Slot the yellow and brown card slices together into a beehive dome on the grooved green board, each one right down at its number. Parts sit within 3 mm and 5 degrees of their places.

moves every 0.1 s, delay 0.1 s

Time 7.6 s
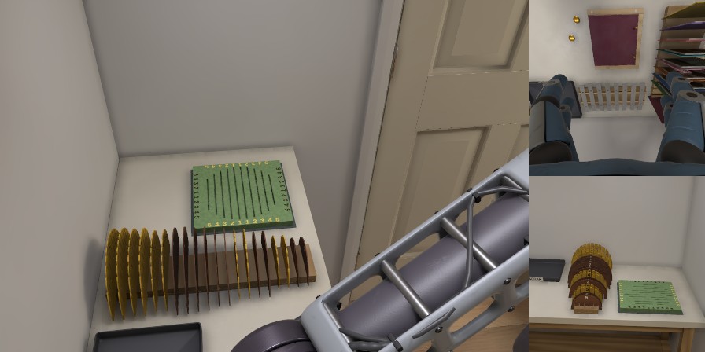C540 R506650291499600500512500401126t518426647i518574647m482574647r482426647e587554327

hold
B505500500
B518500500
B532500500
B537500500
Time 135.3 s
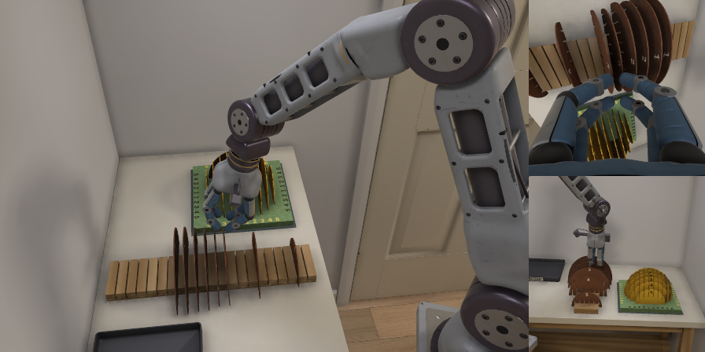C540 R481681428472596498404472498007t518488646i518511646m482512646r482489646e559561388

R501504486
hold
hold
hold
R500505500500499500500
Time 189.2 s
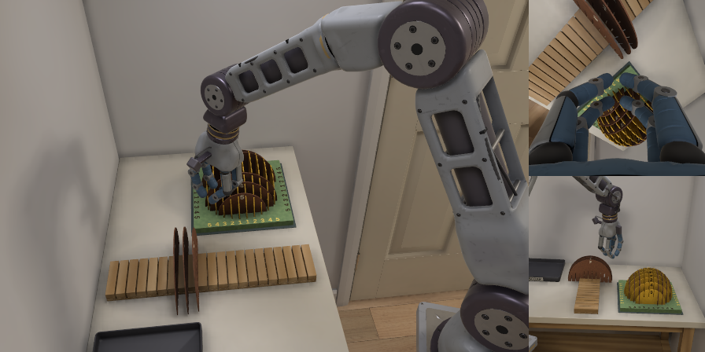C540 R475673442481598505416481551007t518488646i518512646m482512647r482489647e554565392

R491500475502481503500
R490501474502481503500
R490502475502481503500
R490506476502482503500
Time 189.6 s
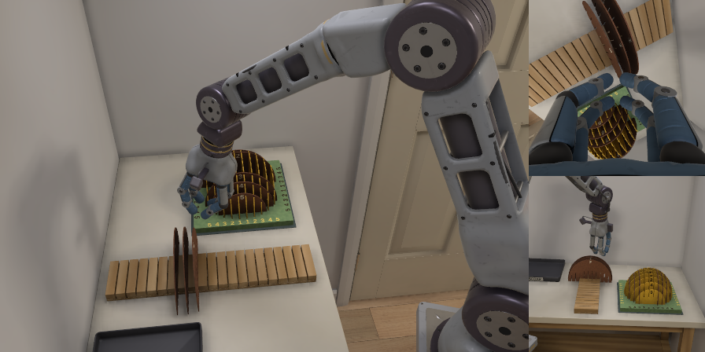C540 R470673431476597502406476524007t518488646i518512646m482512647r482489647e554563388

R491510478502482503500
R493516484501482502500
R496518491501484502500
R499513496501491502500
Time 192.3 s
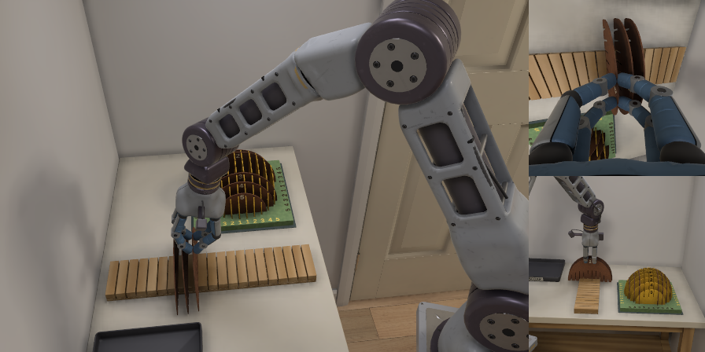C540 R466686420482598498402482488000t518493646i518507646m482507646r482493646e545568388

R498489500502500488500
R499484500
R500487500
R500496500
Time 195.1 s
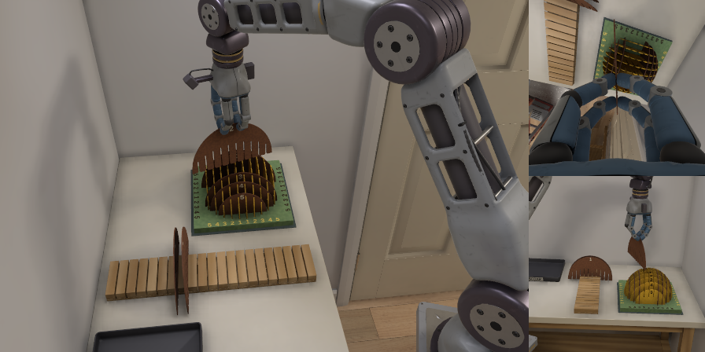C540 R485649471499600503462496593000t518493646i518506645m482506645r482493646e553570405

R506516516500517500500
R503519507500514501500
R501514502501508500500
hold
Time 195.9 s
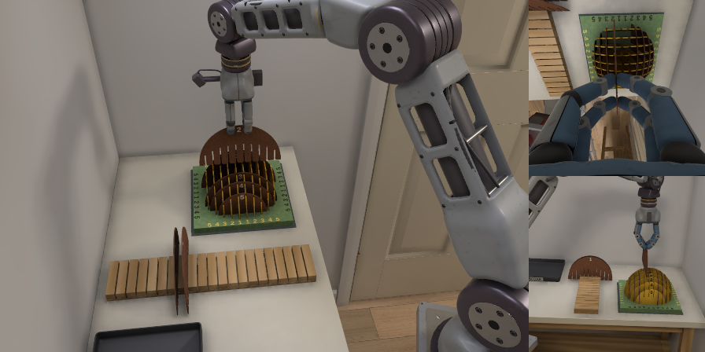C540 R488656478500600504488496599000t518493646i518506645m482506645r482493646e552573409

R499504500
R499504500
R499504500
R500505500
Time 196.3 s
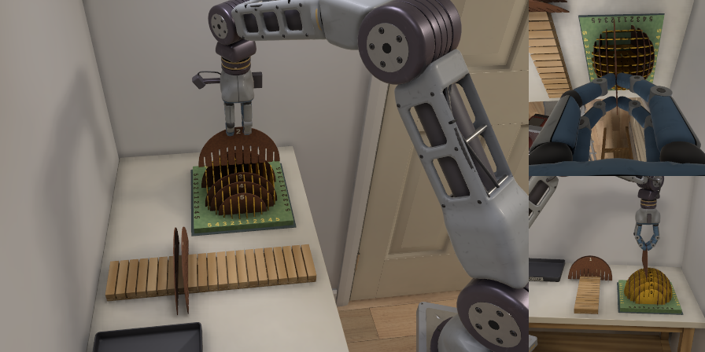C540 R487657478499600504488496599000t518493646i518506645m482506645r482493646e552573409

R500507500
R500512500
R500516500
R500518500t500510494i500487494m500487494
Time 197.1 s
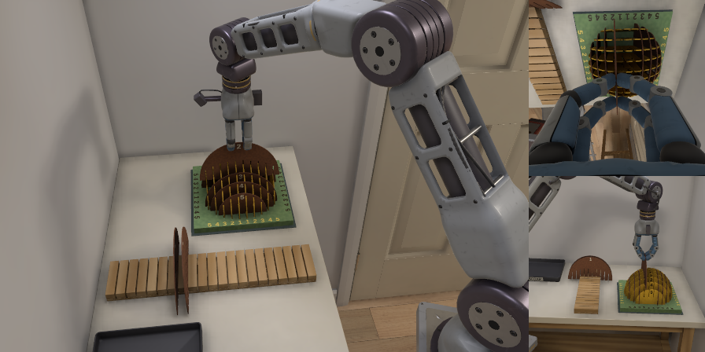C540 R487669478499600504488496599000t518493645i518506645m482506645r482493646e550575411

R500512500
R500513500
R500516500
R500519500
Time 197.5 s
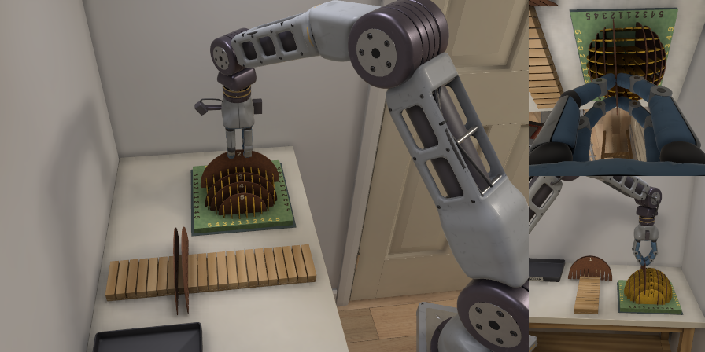C540 R487674478499600504488496599000t518493645i518506645m482506645r482493646e549577412

R500519500
R500519500
R500518500
R500514500
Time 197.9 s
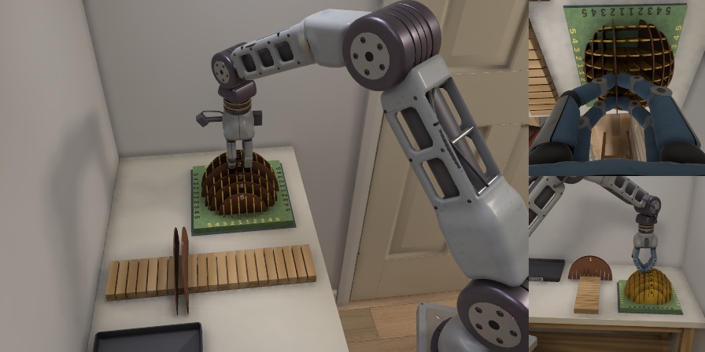C540 R487681478499600504488496599000t518493645i518506645m482506645r482493646e547579414

R500510500
R500506500
hold
hold
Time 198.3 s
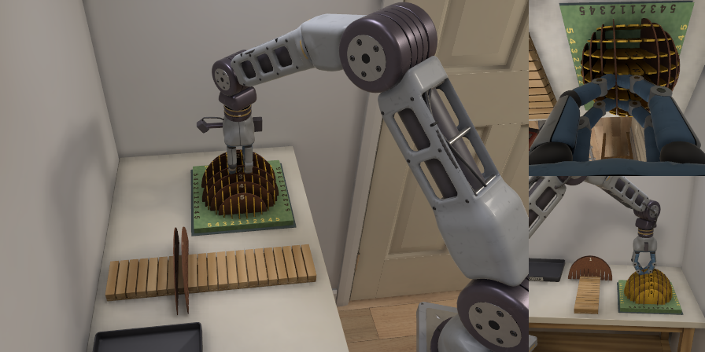C540 R487684478499600504488496599000t518493645i518506645m482506646r482493646e546580415

R500501500t500505498i500494498m500493498r500508497
Rt500501500i500499500m500499500r500501500
R500500500t500499500i500501500m500501500r500499500
R500499500
R499489499500498501500t500499499i500501499m500501499r500499499
R498477498500495501500r500499500
R497471494501489501500t500498500i500501500m500501500r500498500
R495475489501484501500i500503501m500503501r500497501
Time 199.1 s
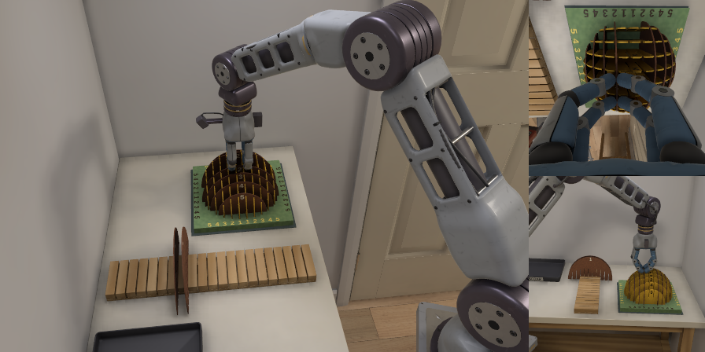C540 R487680478498600504485496599001t518491645i518508645m482508645r482492646e548578413

R493479482501482501500t500498501i500504501m500504501r500497500
R490485478501481501500t500498501
R489490475501481501500r500498500
R488494474500481501500i500501501
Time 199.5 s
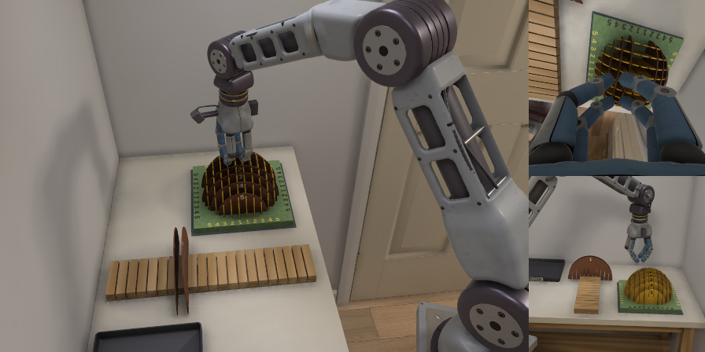C540 R484671471495600505460493592006t518489646i518511646m482511646r482489646e550573407

R488498473500481501500
R488500473501481501500
R488503473501481501500t500499500
R488504474501482501500
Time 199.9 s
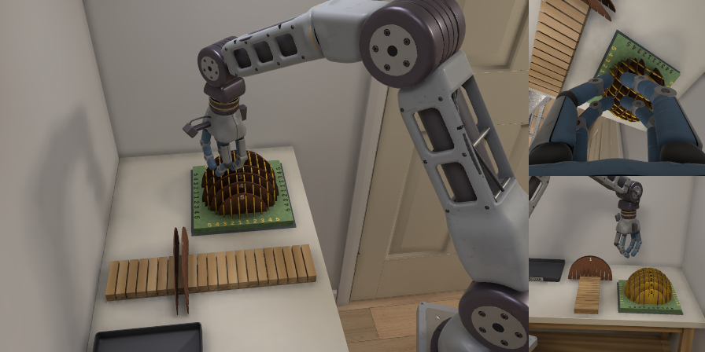C540 R479669459493600505436491577008t518488646i518512647m482512646r482488646e550570401

R488505474501482501500
R489505473500481501500
R488506473500481501500
R488506474501481501500
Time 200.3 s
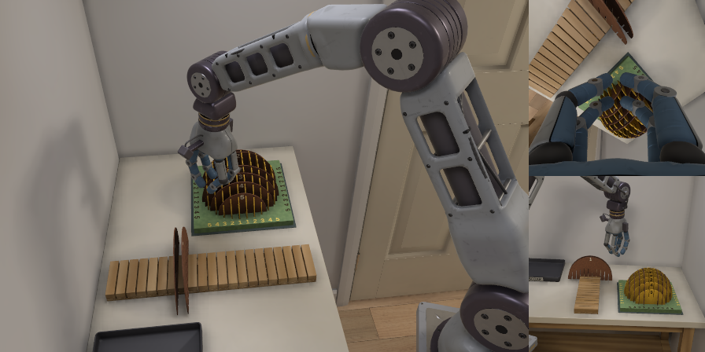C540 R474671448490599504418490556009t518487646i518512647m482512646r482488646e549568396

R488506474501481501500
R489505474500482501500
R488506474500482501500
R488506473501481501500
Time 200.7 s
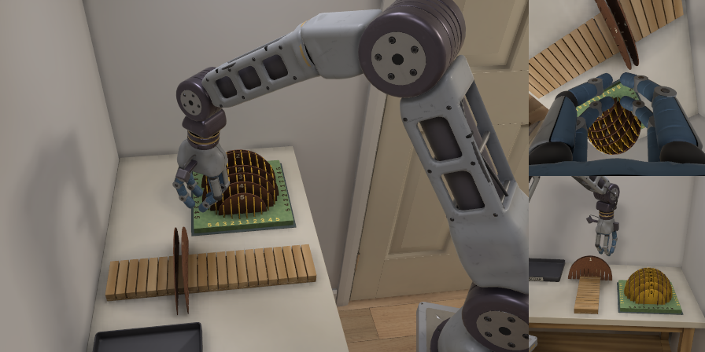C540 R469674436488599502406488531009t518487646i518512647m482512646r482488646e548568392

R489507474501481501500
R489508475500481502500
R490511478500483501500
R492511482501485501500
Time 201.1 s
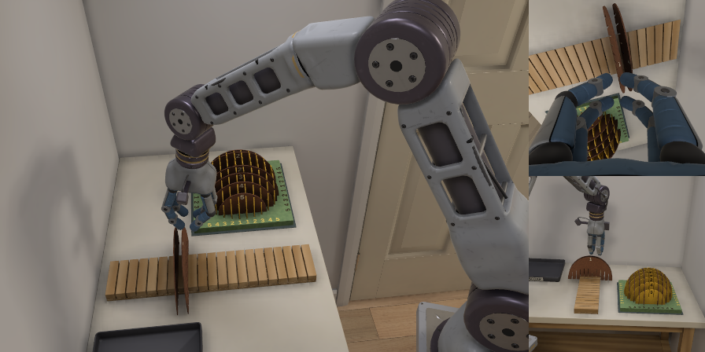C540 R463677425486599500401486503009t518487646i518512647m482512646r482488646e545568388

R495508489500491501500
hold
hold
R500500500500500500500
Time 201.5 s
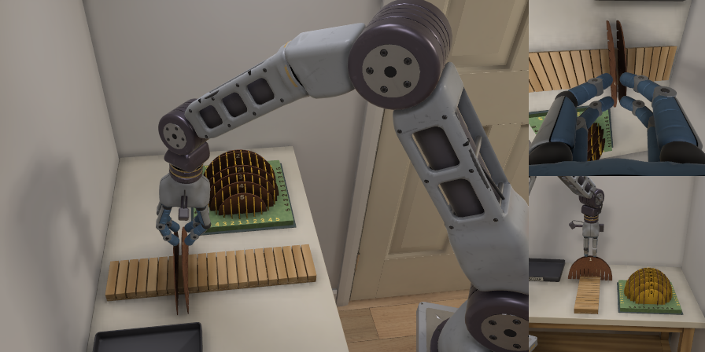C540 R461680420485599498402485489009t518487646i518512647m482512646r482488646e543569387

R500501500t500501501i500499500m500499501r500501501
R499507500t500501500i500496499m500498500r500502500
R499513500t500505498i500491496m500492497r500508497
R499515500t500501499i500499499m500499499r500502499
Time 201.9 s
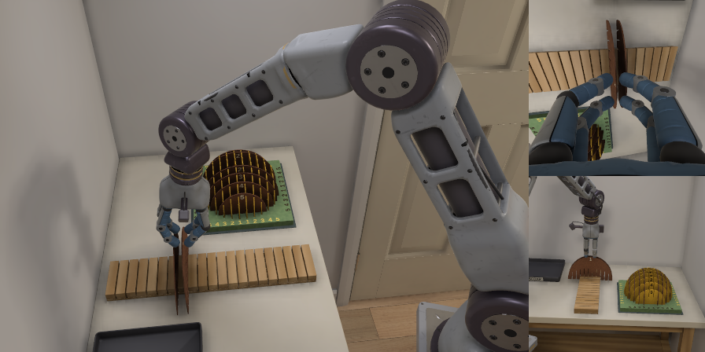C540 R461682420485599498402485489006t518488647i518510646m482511647r482489647e543569387

R499512500t500500501i500502501m500501501r500499501
R500507500t500499501r500497502
hold
Ri500502501
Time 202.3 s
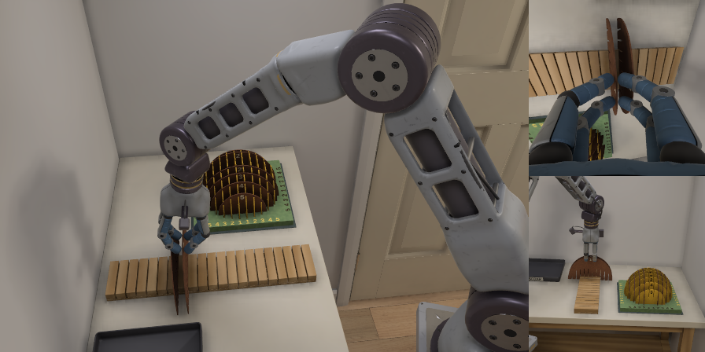C540 R461686420485599498402485489004t518489647i518510646m482510646r482489647e541571388

hold
Rt500501500i500499500m500499500r500502499
Rt500504500i500496500m500496500r500506499
Rm500496500r500506500
Rt500504500i500496500m500496500
Rt500501500i500497499m500497499r500502499
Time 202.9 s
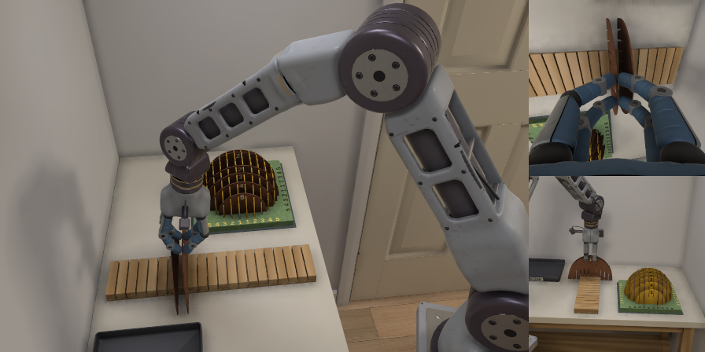C540 R461686420485599498402485489000t518492647i518508647m482508647r482492647e541571388

Rt500505497i500491495m500490495r500508495
Rt500509495i500485492m500484492r500514492
Rt500511494i500484491m500484491r500516491
Rt500510495i500485493m500485492
hold
R499499500500500499500r500515493
R498497500501500492500
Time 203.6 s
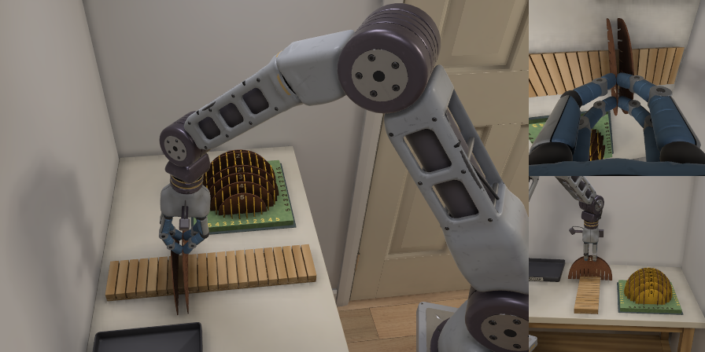C540 R461686420485599498402485489000t518493646i518506646m482506646r482493646e541571388

R497494500502500486500
R498487500502500489500
R500481500
R500485500500500499500
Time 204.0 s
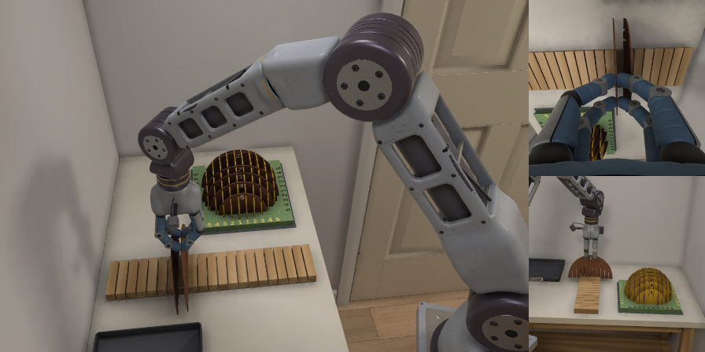C540 R460683420499600500401499488000t518493646i518506646m482506646r482493646e536574388

hold
hold
hold
R502489504500506500500
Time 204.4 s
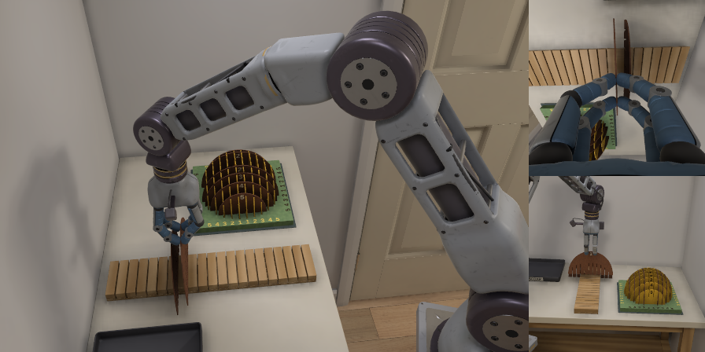C540 R460680420500600500401500488000t518493646i518506646m482506646r482493646e537573387

R504478508500512500500
R506474516500515500500
R508477522500517500500
R510479526500518500500
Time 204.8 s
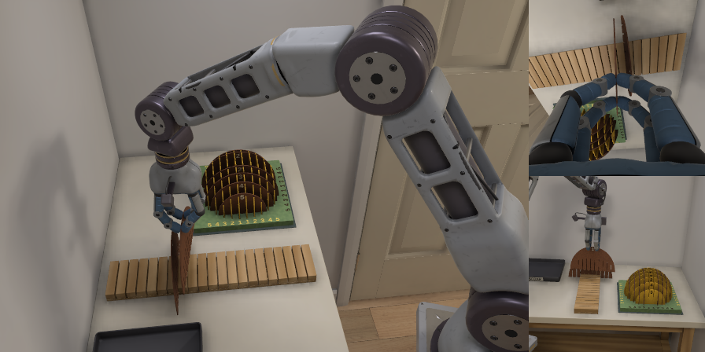C540 R462672423500600500400500503000t518493646i518506646m482506646r482493646e540571388

R511481528501519500500
R511483530501519500500
R512484530500518500500
R512485530500518500500
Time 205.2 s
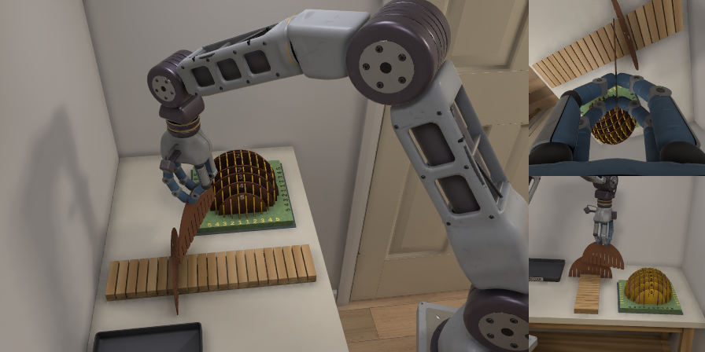C540 R466664435500600501405500530000t518493646i518506646m482506646r482493646e544570392

R512486530501518500500
R512486531501518500500
R511486531500518500500
R512487531500518500500
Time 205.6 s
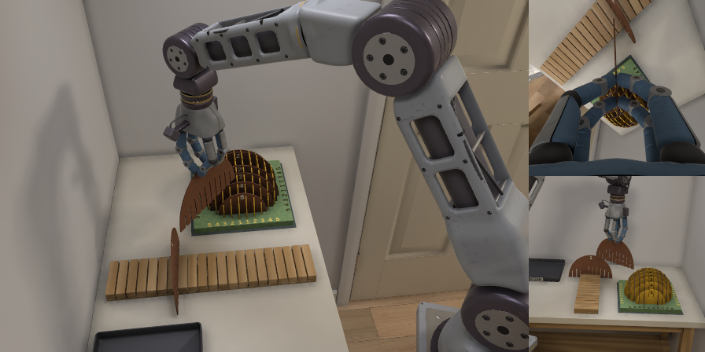C540 R472658449499600501416499555000t518493646i518506646m482506646r482493646e547570397

R512487530501518500500
R512486530501518500500
R511486531500518500500
R512488532500518500500
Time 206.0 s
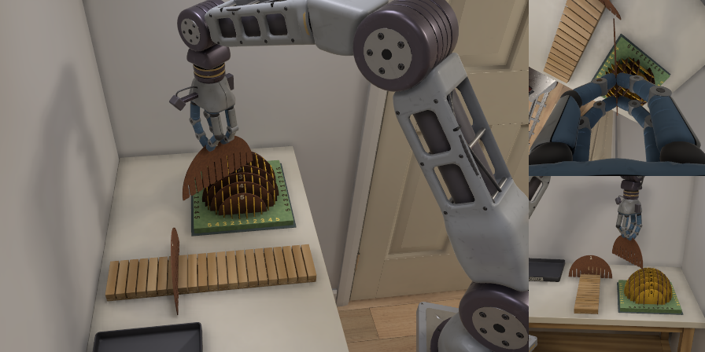C540 R477652462500600501434499575000t518493646i518506646m482506646r482493646e548571402

R512489531501518500500
R512491532501518500500
R512494532501518500500
R512502531500518500500
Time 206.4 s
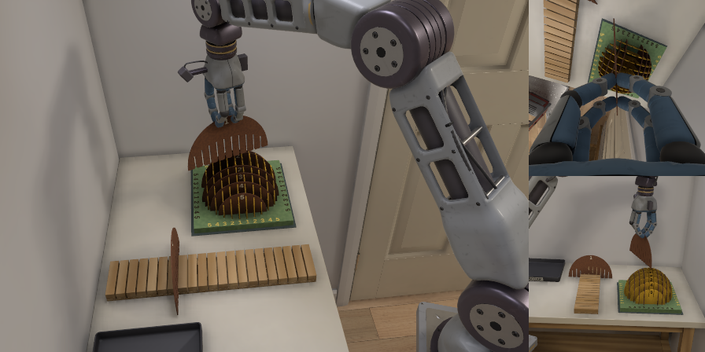C540 R482647475500600502457498590000t518493646i518506646m482506646r482493646e549575409

R511510528500518500500
R508518519501516500500
R504520508501513500500
R501514502500507500500
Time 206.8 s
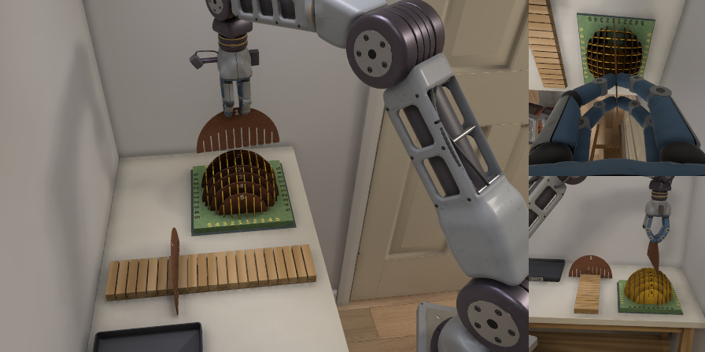C540 R486650487500600502482498598000t518493646i518506646m482506646r482493646e549579416

R500506501500503500500
hold
hold
R499501500500499501500
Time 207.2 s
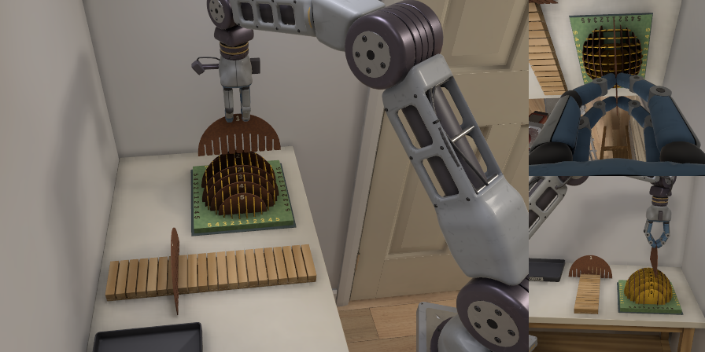C540 R487654487500600502489498599000t518493646i518506646m482506646r482493646e549579416

R498503499
R499505499
R500505499500500501500
R500505500i500486493m500486493r500516492
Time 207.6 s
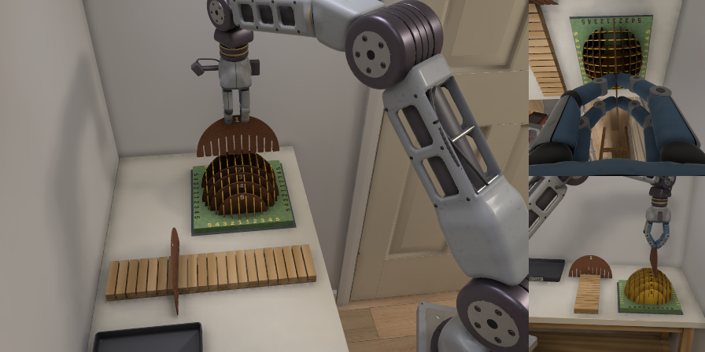C540 R486655487499600502488498599000t518493646i518506646m482506646r482493646e549579416

R500506500
R500512500
R500515500
R500518500
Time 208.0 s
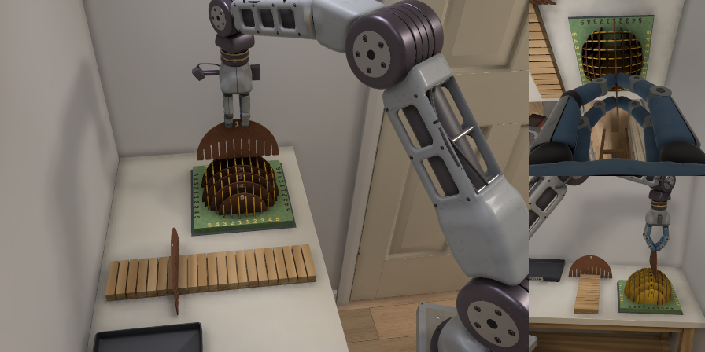C540 R486658487498600502488498599000t518493646i518506646m482506646r482493646e549579416

R500519500
R500519500
R500518500
R500515500
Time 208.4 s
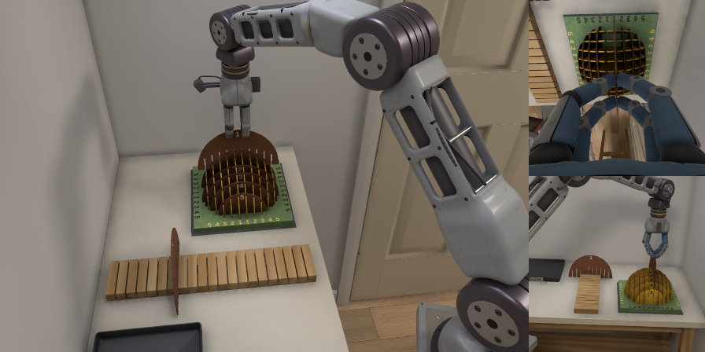C540 R486666487498600502488498599000t518493646i518506646m482506646r482493646e548581417

R500512500
R500513500
R500516500
R500519500
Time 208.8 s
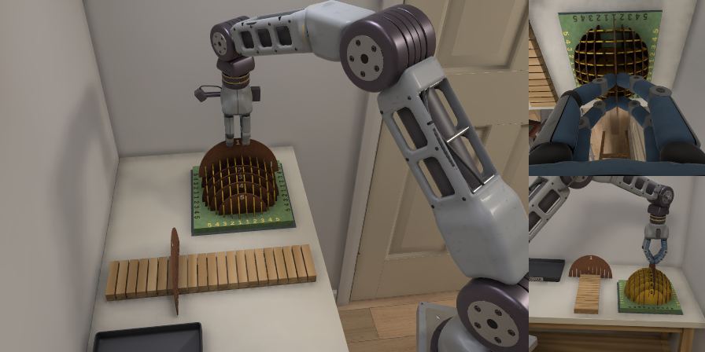C540 R486672487498600502488498599000t518493646i518506646m482506646r482493646e547582418

R500519500
R500519500501500500500
R500518500503500500500
R500515499506500501500
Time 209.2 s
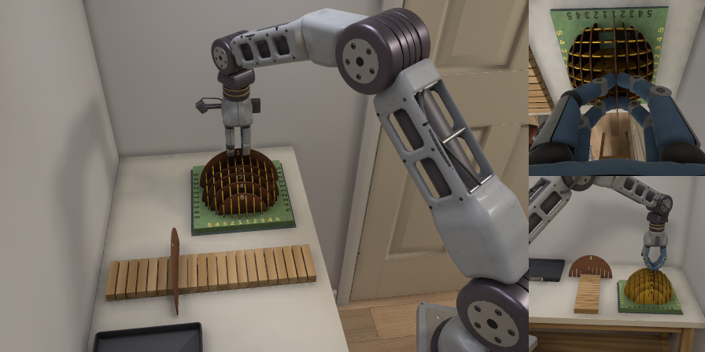C540 R486679487498600502488497599000t518493646i518506646m482506646r482493646e546584420

R500509499508500501500
R500504499506500501500
hold
hold
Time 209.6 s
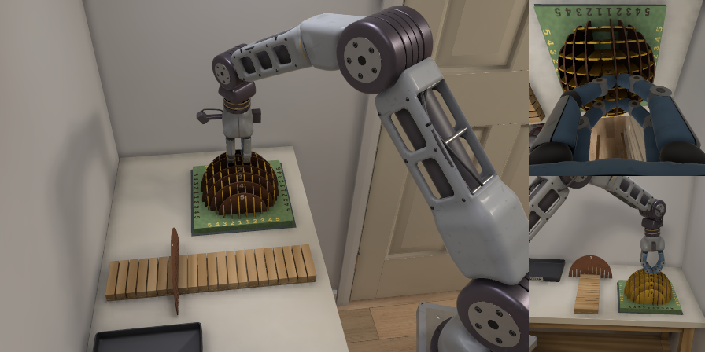C540 R486683487497599511488489599000t518493646i518506646m482506646r482493646e546582417

Rt500508496i500490495m500490495r500512494
Rt500503499i500496499m500496499r500504499
R500500501t500499500i500501500m500501500r500499500
R499498500
R499489500500498500500t500499500m500501500r500499500
R498477498500495499500i500501500m500501500
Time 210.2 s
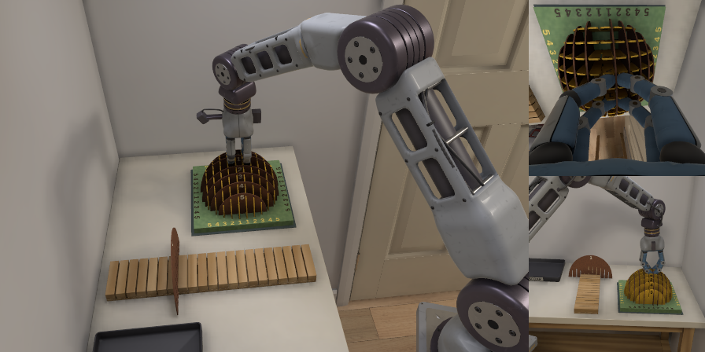C540 R486683487497599511488488599001t518491646i518508646m482508646r482491646e546582417

R496470492500489499500
R493472485499484499500t500499500i500502500m500502500r500499500
R491477479499481499500i500502500
R489485474499481499500t500498500m500502500r500498500
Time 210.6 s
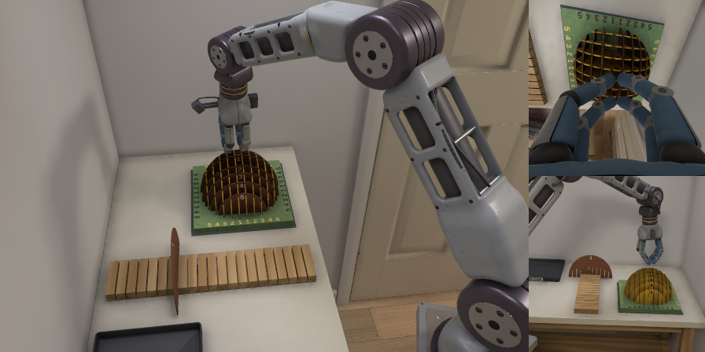C540 R484671483496599510470489595002t518491646i518509646m482509646r482491646e548578413

R487491470499481498500
R486497469499481498500i500501500
R486501469499481499500
R487503470499481499500
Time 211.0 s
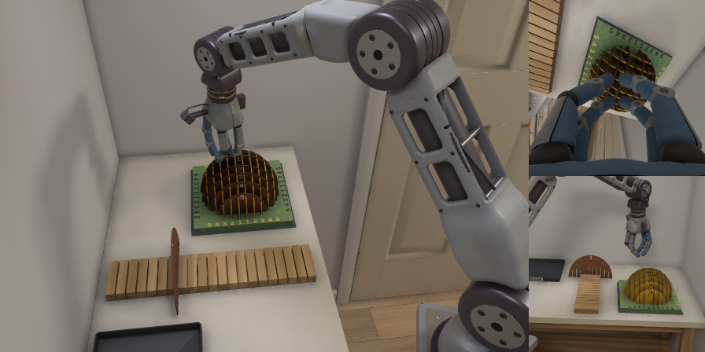C540 R478668470496600508444491582004t518489646i518510646m482510646r482489646e548574406

R486504470499481499500
R486506469498481498500
R486506469498482498500
R486506469499482499500
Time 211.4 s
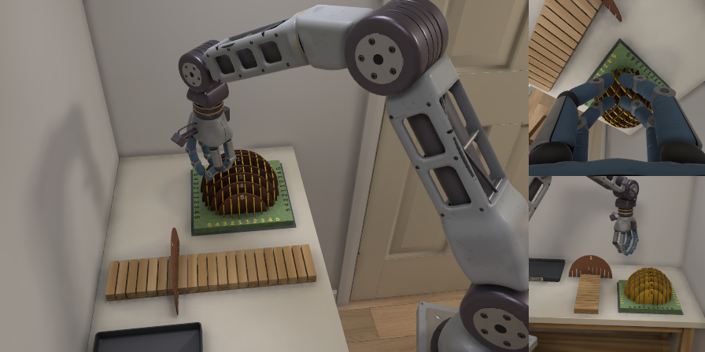C540 R472670456496600506423494563005t518489646i518510646m482510646r482489646e545573401

R487506469499481499500
R487506470499481499500
R486506470499481499500
R486507469499481499500
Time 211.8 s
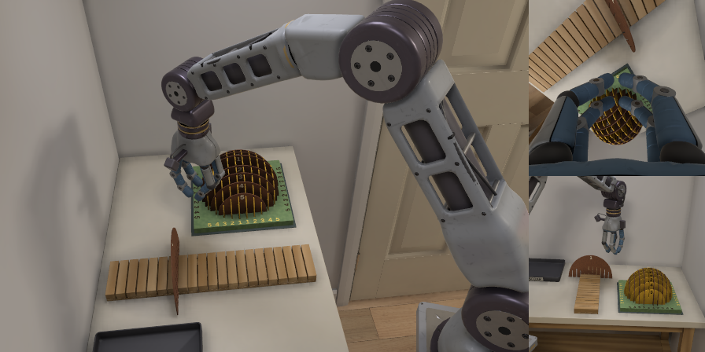C540 R467673443497600504408495540005t518489646i518510646m482510646r482489646e543572396

R486508469498481498500
R486507470498482498500
R486507470499482499500
R487508471499481499500
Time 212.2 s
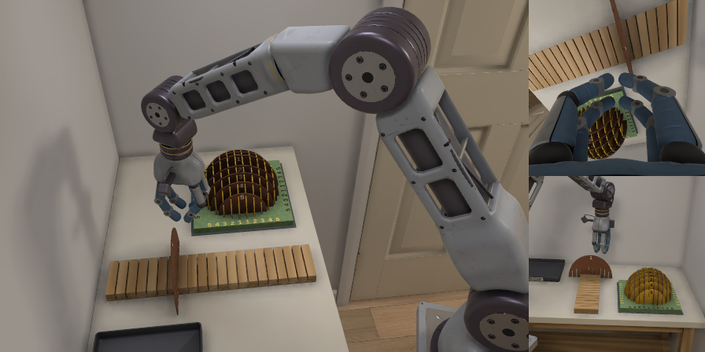C540 R461676430499600501401499513005t518489646i518510646m482510646r482489646e539573392

R489511474499483499500
R491512480499486499500
R495508489499491500500
hold
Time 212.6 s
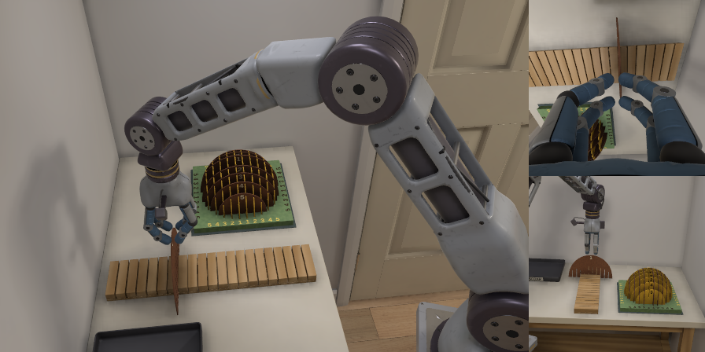C540 R456680420500600500401500489005t518489646i518510646m482510646r482489646e535575388

R500499500500500500500
hold
hold
R498507499
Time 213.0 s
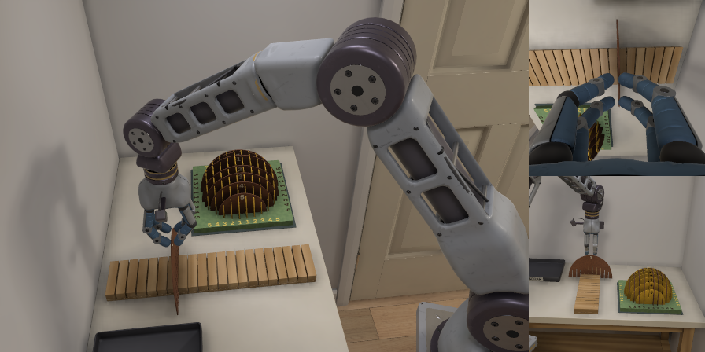C540 R456680419500600500401500488005t518489646i518510646m482510646r482489646e534575388

R496513499
R497515499
R499511500
R500507500
